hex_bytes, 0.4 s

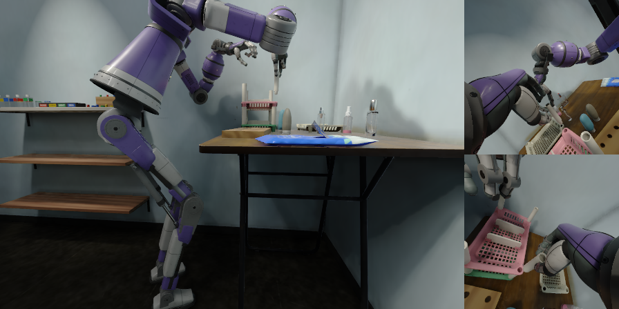R 213 -218 1044, 0 100 0, 40 0 92, 14, tips 14 30 124, 23 59 125, 6 59 125, -10 43 56. L 85 -298 1093, 46 82 -34, -66 58 48, 40, tips 15 -19 124, 23 -74 126, 6 -74 126, -10 -40 66. Base. Camera 806, 0 16 99, 100 0 0

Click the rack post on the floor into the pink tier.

83382C91B7FD8007E5FF081480B7F78008008008008008008008008008008008008008008009528008008008008008008008008008008008008047FF800
